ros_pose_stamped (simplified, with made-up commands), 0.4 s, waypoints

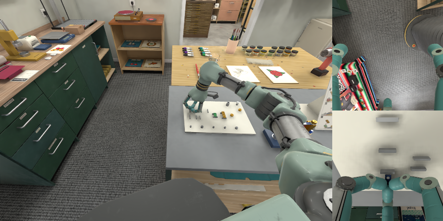R 582 -325 22, 7 19 -98, -64 76 10, 2, tips 0 -10 133, 9 7 133, -5 3 131. L 336 444 397, 0 0 -100, 0 -100 0, 142, tips 0 82 147, 71 -41 147, -71 -41 147. Base. Head -18 45. Camera 103 -25 565, 67 -22 -71, -31 -95 0
right_pose: {position: {x: 0.5816, y: -0.3252, z: 0.0221}, orientation: {x: -0.338, y: 0.936, z: 0.078, w: 0.068}}
right_gripper: {position: 0.0017}
right_thumb: {thumb_x: 0.0000, thumb_y: -0.0103, thumb_z: 0.1328}
right_index: {index_x: 0.0086, index_y: 0.0066, index_z: 0.1330}
right_middle: {middle_x: -0.0047, middle_y: 0.0028, middle_z: 0.1306}
left_pose: {position: {x: 0.3360, y: 0.4437, z: 0.3972}, orientation: {x: 1.000, y: 0.000, z: -0.001, w: 0.001}}
left_gripper: {position: 0.1421}
left_thumb: {thumb_x: 0.0000, thumb_y: 0.0820, thumb_z: 0.1466}
left_index: {index_x: 0.0711, index_y: -0.0410, index_z: 0.1465}
left_middle: {middle_x: -0.0711, middle_y: -0.0411, middle_z: 0.1465}
base: {forward: 0.0000, left: 0.0000, turn_left: 0.000}
head: {pan: -0.316, tilt: 0.786}

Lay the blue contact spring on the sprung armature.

right_pose: {position: {x: 0.4957, y: -0.4163, z: 0.1050}, orientation: {x: -0.338, y: 0.936, z: 0.073, w: 0.061}}
right_gripper: {position: 0.0000}
right_thumb: {thumb_x: 0.0000, thumb_y: -0.0072, thumb_z: 0.1312}
right_index: {index_x: 0.0043, index_y: 0.0022, index_z: 0.1296}
right_middle: {middle_x: -0.0040, middle_y: 0.0027, middle_z: 0.1301}
left_pose: {position: {x: 0.3354, y: 0.4434, z: 0.3976}, orientation: {x: 1.000, y: 0.001, z: 0.000, w: 0.000}}
base: {forward: 0.0001, left: 0.0001, turn_left: 0.000}
head: {pan: -0.314, tilt: 0.786}
